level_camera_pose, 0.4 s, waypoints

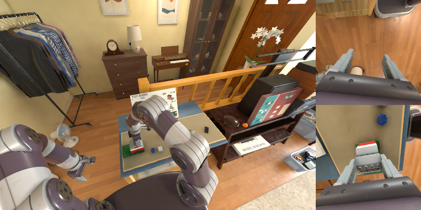R -141 694 370, 0 100 0, 31 0 -95, 62. L -424 721 184, 0 100 -1, 3 -1 -100, 76. Base. Camera 821, 0 69 73, 100 0 0
R465673343500600500531500405062 L394680296500600499503499400076 B500500500

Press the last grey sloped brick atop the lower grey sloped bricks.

R464677343500600500531501405052
